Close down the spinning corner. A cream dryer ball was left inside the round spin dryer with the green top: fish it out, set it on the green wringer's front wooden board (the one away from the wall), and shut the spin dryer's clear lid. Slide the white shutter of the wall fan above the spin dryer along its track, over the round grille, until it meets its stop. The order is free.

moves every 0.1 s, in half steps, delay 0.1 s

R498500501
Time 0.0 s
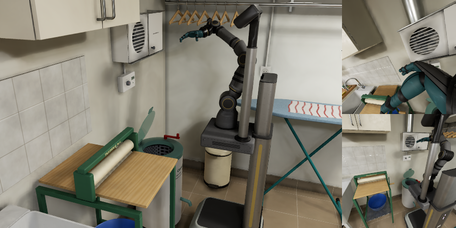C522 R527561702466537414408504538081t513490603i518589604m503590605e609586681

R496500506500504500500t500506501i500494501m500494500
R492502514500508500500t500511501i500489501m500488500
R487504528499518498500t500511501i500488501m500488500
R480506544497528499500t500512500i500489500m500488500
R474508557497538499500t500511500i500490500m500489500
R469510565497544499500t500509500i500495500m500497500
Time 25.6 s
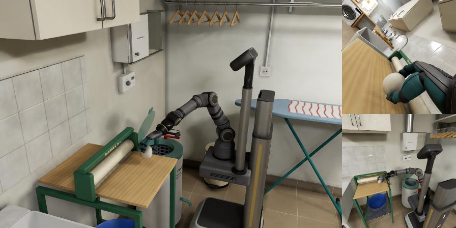C522 R472683580467590470432456441043t513511605i518567606m503568605e554645669

R497538482
R499526492t501508499i500495499m500497499
R499514498500500500500t500503500i500498500m500499500
Rt500499500i500501500m500501500
R499502503t500499500i500501500m500502500
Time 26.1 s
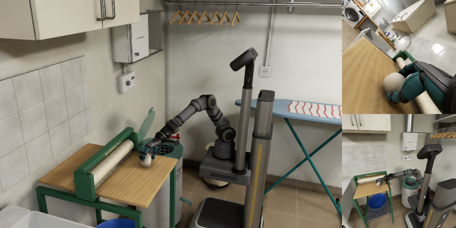C522 R472689576466589469434455440044t513511605i518568606m503568605e554646666

Rt500498500i500502500m500502500
Rt500497500i500502500m500502500
Rt500494500i500505500m500505500
Rt500489500i500511500m500511500
Ri500509500m500509500
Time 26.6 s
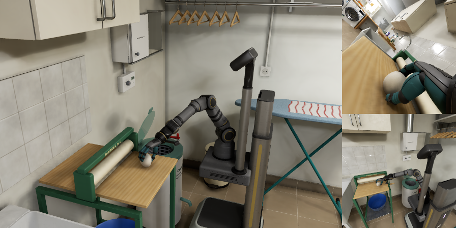C522 R471689576467589470434455440054t513506605i518573606m503573605e554646666

Rt500494500
hold
hold
hold
hold
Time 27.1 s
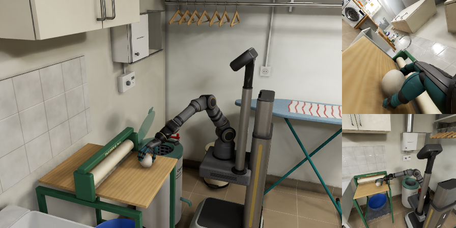C522 R471689576467589470434455440069t513498605i518581606m503580605e554646666

hold
R500496504
hold
hold
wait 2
R505484507t500494499i500506499m500506500
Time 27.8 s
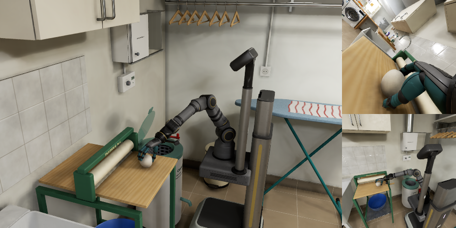C522 R471689576467589470434455440069t513498605i518581606m503580605e554646667

R511466513t500491499i500508499m500509500
R519438527500502500500i500508499
R524420542500504500500
R526422569500512500500
R526438597500520500500
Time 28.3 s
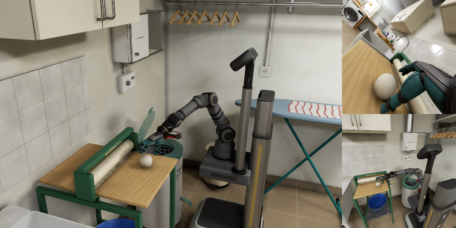C522 R475678582466589470433455442081t513490603i518588605m503589605e559642672

R521462623500530500500
R516482639499536498500
R513494647501540497500
R512498651501542497500
R511498654502542499500
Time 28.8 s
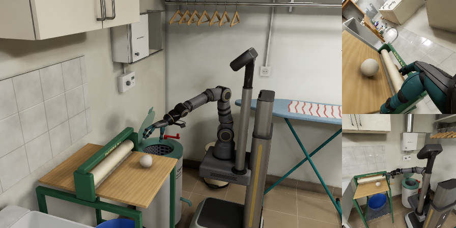C522 R478674605461589478422455457081t513490603i518588605m503589605e576636676

R511498654500542500500
R509496655500542500500
R505496654499540498500
R496498653499540498500
R485500653499538498500
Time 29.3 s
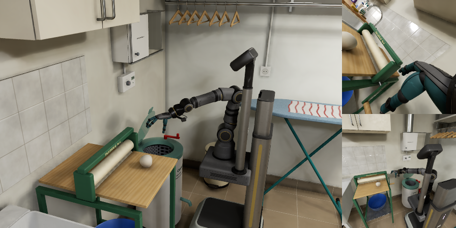C522 R480673638456589490412455482081t513490603i518587605m503589605e597636674

R476500652502538499500
R469500651502538499500
R467500649502538499500
R465500650500538500500
R465500650500538500500
